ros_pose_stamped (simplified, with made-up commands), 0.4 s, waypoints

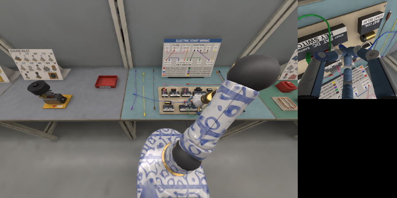R 427 -149 111, 33 39 -86, 55 66 51, 1, tips 0 -10 145, 10 0 143, -5 4 142. Base. Head 0 55. Camera 12 151 771, 57 0 -82, 0 -100 0
pose: {position: {x: 0.4274, y: -0.1487, z: 0.1113}, orientation: {x: 0.331, y: 0.906, z: 0.248, w: 0.093}}
gripper: {position: 0.0011}
thumb: {thumb_x: 0.0000, thumb_y: -0.0100, thumb_z: 0.1454}
index: {index_x: 0.0095, index_y: 0.0005, index_z: 0.1431}
middle: {middle_x: -0.0049, middle_y: 0.0038, middle_z: 0.1423}
base: {forward: 0.0000, left: 0.0000, turn_left: 0.000}
head: {pan: 0.000, tilt: 0.960}

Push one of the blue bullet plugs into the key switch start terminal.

pose: {position: {x: 0.4274, y: -0.1486, z: 0.1113}, orientation: {x: 0.331, y: 0.906, z: 0.246, w: 0.093}}
gripper: {position: 0.0000}
thumb: {thumb_x: 0.0000, thumb_y: -0.0062, thumb_z: 0.1435}
index: {index_x: -0.0023, index_y: -0.0036, index_z: 0.1352}
middle: {middle_x: 0.0041, middle_y: 0.0016, middle_z: 0.1373}
